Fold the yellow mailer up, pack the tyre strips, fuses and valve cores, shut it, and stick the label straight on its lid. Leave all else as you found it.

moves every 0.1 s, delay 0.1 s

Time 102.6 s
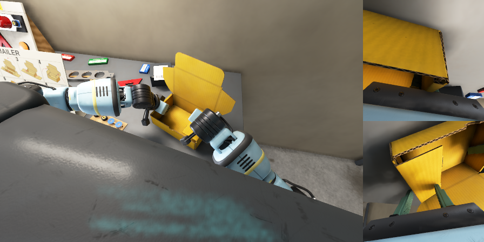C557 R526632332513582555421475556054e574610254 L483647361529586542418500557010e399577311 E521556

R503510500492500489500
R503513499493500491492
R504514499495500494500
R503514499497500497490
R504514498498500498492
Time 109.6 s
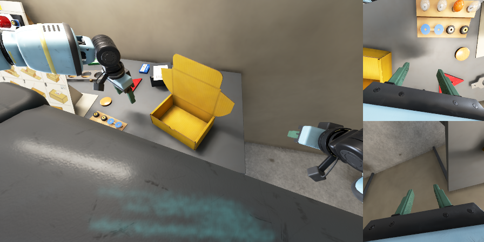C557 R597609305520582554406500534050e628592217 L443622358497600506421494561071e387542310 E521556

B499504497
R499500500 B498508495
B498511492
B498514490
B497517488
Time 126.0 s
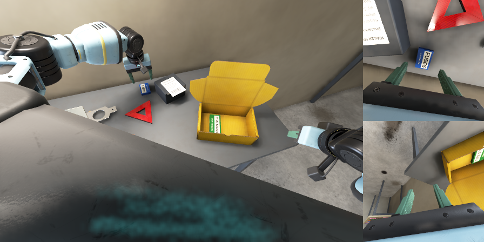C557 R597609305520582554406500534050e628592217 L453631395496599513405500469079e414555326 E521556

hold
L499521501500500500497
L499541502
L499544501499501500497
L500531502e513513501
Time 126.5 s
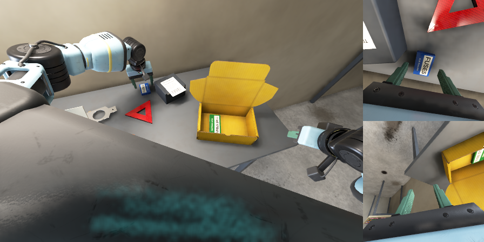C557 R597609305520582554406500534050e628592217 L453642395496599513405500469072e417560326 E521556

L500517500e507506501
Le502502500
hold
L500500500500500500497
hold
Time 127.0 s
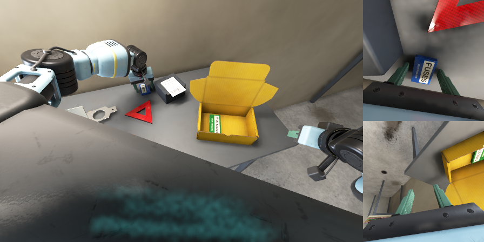C557 R597609305520582554406500534050e628592217 L452648396496599513405500470073e421563326 E521556

L500500500500500500497
L500499500
L500499500500500500497
hold
L500500500500500500497
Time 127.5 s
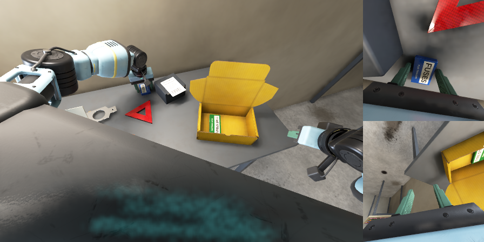C557 R597609305520582554406500534050e628592217 L453648396496599513405500470064e421564326 E521556

hold
L500500500500500500497
hold
L500500500500500500497
hold
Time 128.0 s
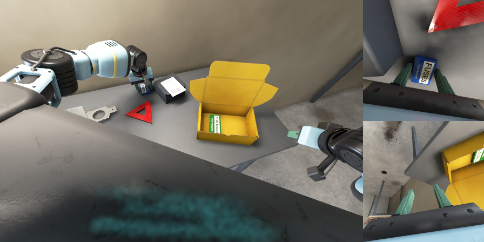C557 R597609305520582554406500534050e628592217 L452648396496599513405500470054e421564326 E521556

L500500500500500500497
hold
L500500500500500500497
hold
L500496500500500500497
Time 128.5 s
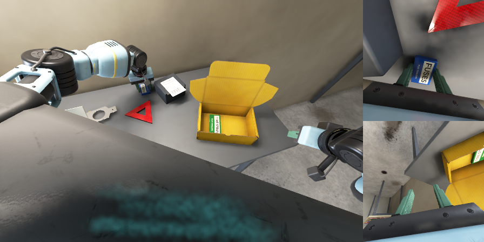C557 R597609305520582554406500534050e628592217 L452648396496599513405500470050e421564326 E521556

L500477500
L500455500
L500445500
L500449499
L500469500e493483500
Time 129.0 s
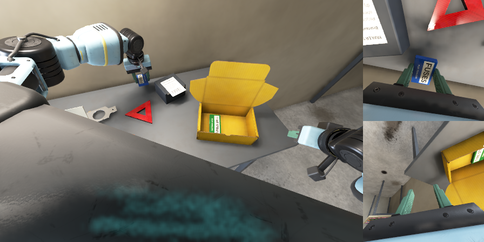C557 R598609305520582554406500534050e628592217 L453629396496599513405500470049e415556326 E521556

L499490500e498492500
L500500500500500500500
hold
L503501496
L518500479500503500500
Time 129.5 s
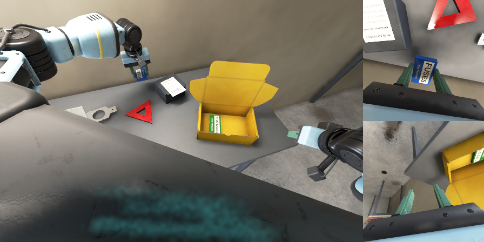C557 R597609305520582554406500534050e628592217 L453624395496599513405500470049e413551325 E521556

L535498460500505500500
L542497451500506500500
L543497450500507500500e500495500
L543497450500507500500e505494503
L543497450500507500500e511497505
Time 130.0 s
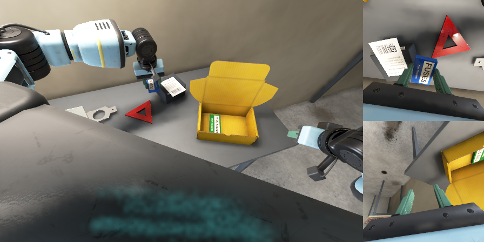C557 R598609305520582554406500534050e628592217 L472623373497599514402500480049e410550325 E521556

L543499450499507500500e516501506
L544497451499507500500e522500507
L544499452500507500500e528501508
L545499455500506500500e533502508
L550499464499506500500e543503508
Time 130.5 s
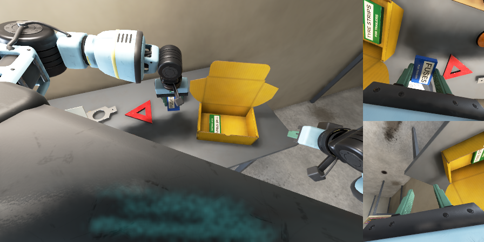C557 R597609305520582554406500534050e628592217 L496622347499599515400500493049e420549328 E521556

L555500473499506500500e551504507
L561501483500505500500e557505504
L564501491500505500500e561505499
L565502494500505499500e562505493
L566502494500505499500e562505487
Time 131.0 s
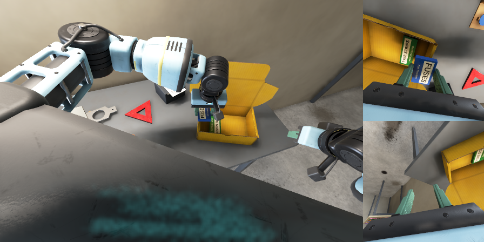C557 R597609305520582554406500534050e628592217 L528622336500599514400499503049e449552330 E521556

L566502495500505500500e563506482
L563505495500505500500e561507477
L547517496
L530528499501502499500
L513542501
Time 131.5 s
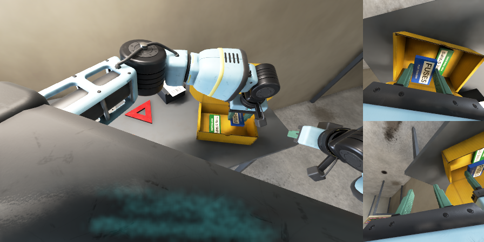C557 R597609305520582554406500534050e627592217 L559627333501599513400499510049e481556321 E521556

L503547502
L499539502
L499526502500500500512
L499513501
L499505501
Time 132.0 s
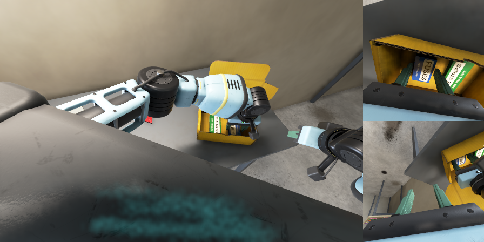C557 R597609305520582554406500534050e628592217 L561645333501599514401500511054e487568314 E521556

hold
L500499500
L500489500e498490505
L500477500e496484508
L500468500e494481509
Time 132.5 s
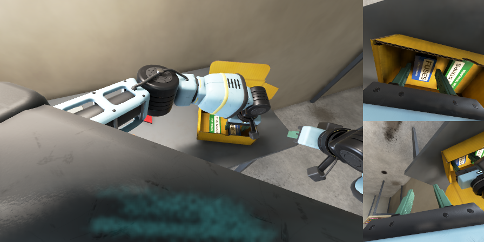C557 R597609305520582554406500534050e628592216 L561643333501599514401500511061e487567314 E521556

L499465500e494480509
L500464500500500500500
L496466500500499500500
L472477502501492500500
L446489505501485500503e449490526
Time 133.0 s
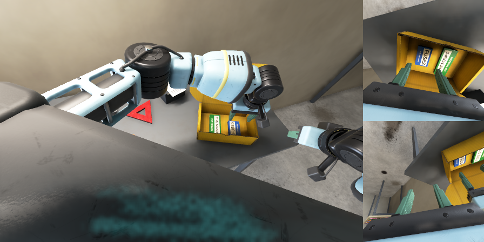C557 R597609305520582554406500534050e628592217 L559625333501599514400500509061e483557319 E521556

L433496507501482500500e440492525
L432497507501481500500e439493519
L432497505501481500500e439494513
L433497506501481500500e439495508
L433497507501480500500e440496503
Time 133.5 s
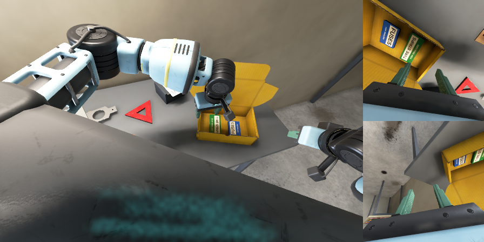C557 R597609305520582554406500534050e628592217 L524622336497599517403501475064e453552330 E521556

L432498508501480500503e440496498
L433498511501481500500e441496494
L434500513501481501500e442497489
L434501514501481501500e445498485
L435500516502481500500e446496481
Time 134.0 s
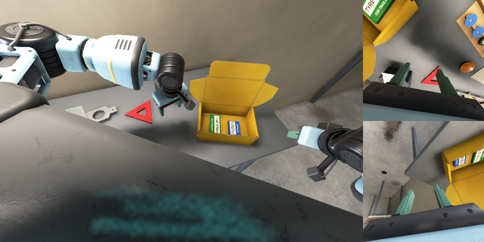C557 R597609305519582554406500534050e628592217 L487621342491598517418502442067e420550328 E521556

L435502515501481500500e449497478
L436500516501482500503e453497475
L435500516502481500500e456497472
L435500516502481500500e461497471
L436500516501481500500
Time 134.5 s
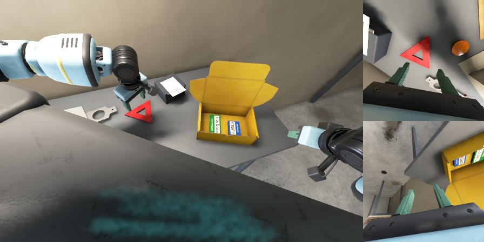C557 R597609305520582554406500534050e628592216 L451621350485598516444505417070e393548314 E521556

L436500516501482500500
L435501515501482501500
L436500516502481500503
L436501516502481500500
L436500515502482500500
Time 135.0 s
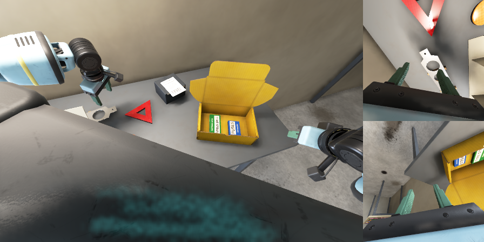C557 R597609305520582554406500534050e628592217 L416622359481597512477507403073e377548299 E521556

L441500514501483500500
L449500512501485500500
L465500509501490501500
L481500504501494501500
L493500502
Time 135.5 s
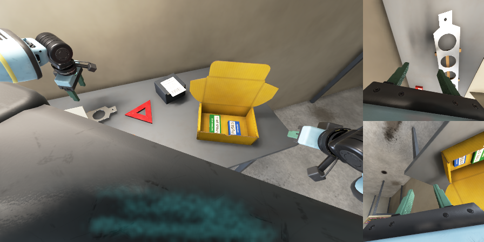C557 R597609305520582554406500534050e628592217 L390622365478597508503509400073e372547292 E521556

hold
hold
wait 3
B498503500
B493509500
B488516501
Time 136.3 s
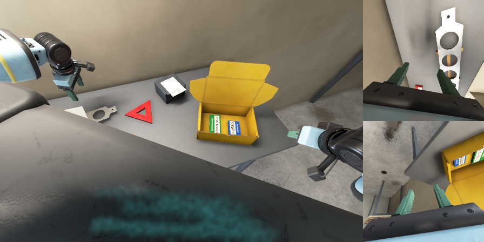C557 R597609305519582554406500534050e627592216 L389621365477597508504509400073e371547292 E521556

L497501499 B483522501
B479527502
B476530502
B475533502
B474534501
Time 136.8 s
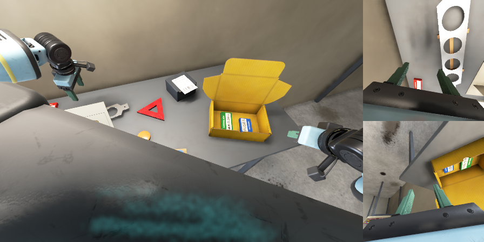C557 R597609305520582554406500534050e628592216 L389622365477597508504509400073e371547292 E521556

B474534501
B475533502
B477530502
B480526501
B483522501
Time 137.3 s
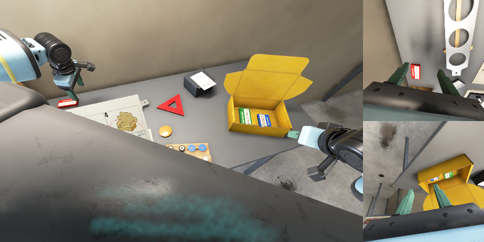C557 R598609305520582554406500534050e628592217 L389622365477597508504509401073e372547292 E521556

B487516501
B492510501
hold
hold
L499502502 B500500500
